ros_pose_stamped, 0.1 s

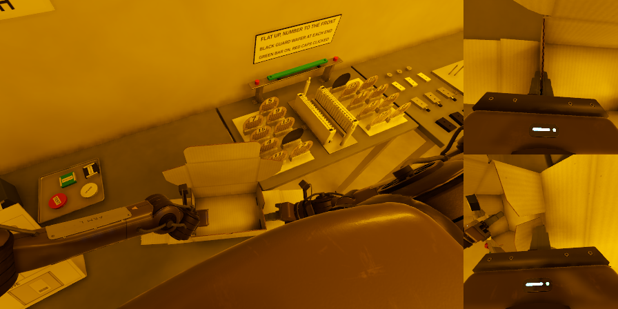R 275 -255 33, 43 57 -70, -29 -64 -71, 0. L 398 -43 28, 36 -16 -92, -40 -91 0, 2. Base. Camera 115 -36 787, 49 -26 -83, -47 -88 0
right_pose: {position: {x: 0.2746, y: -0.2551, z: 0.0333}, orientation: {x: -0.894, y: 0.224, z: -0.150, w: 0.357}}
right_gripper: {position: 0.0000}
left_pose: {position: {x: 0.3978, y: -0.0426, z: 0.0280}, orientation: {x: 0.959, y: -0.202, z: 0.196, w: 0.042}}
left_gripper: {position: 0.0024}
base: {forward: 0.0000, left: 0.0000, turn_left: 0.000}

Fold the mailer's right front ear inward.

right_pose: {position: {x: 0.2833, y: -0.2283, z: 0.0337}, orientation: {x: -0.899, y: 0.214, z: -0.121, w: 0.362}}
right_gripper: {position: 0.0004}
left_pose: {position: {x: 0.3980, y: -0.0427, z: 0.0237}, orientation: {x: 0.954, y: -0.206, z: 0.211, w: 0.047}}
left_gripper: {position: 0.0001}
base: {forward: 0.0001, left: -0.0001, turn_left: 0.000}
